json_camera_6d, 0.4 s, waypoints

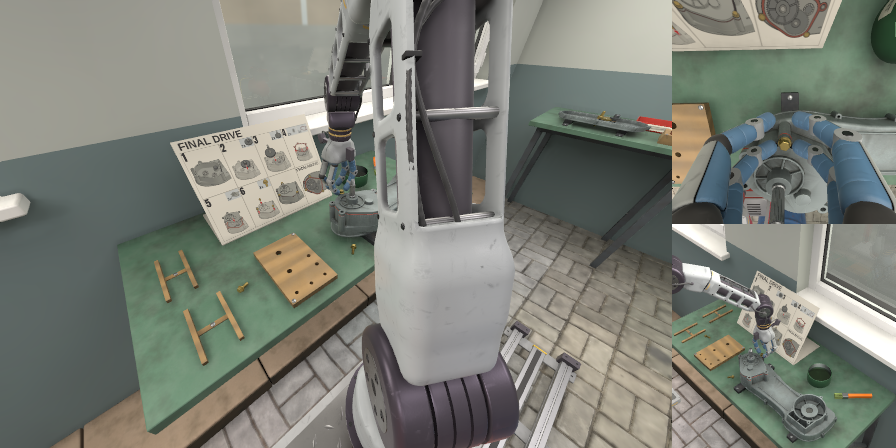R 5 -117 707, -3 74 67, 76 -41 50, 17, tips 18 -17 147, 18 17 147, -18 17 147, -18 -17 147. Base. Head -39 40. Camera 490, 0 -77 -64
{"arm": {"position": [0.005, -0.117, 0.707], "rotation": [-0.648, -0.523, 0.553, 0.761, -0.414, 0.499], "gripper": 0.017, "thumb": [0.018, -0.017, 0.147], "index": [0.018, 0.017, 0.147], "middle": [-0.018, 0.017, 0.147], "ring": [-0.018, -0.017, 0.147]}, "base": [0.000, 0.000, 0.000], "head": [-0.685, 0.699]}

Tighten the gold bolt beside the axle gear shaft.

{"arm": {"position": [-0.001, -0.110, 0.700], "rotation": [-0.982, -0.162, 0.101, 0.180, -0.604, 0.776], "gripper": 0.013, "thumb": [0.018, -0.013, 0.147], "index": [0.018, 0.013, 0.147], "middle": [-0.018, 0.014, 0.147], "ring": [-0.018, -0.012, 0.147]}, "base": [0.000, 0.000, 0.000], "head": [-0.685, 0.699]}
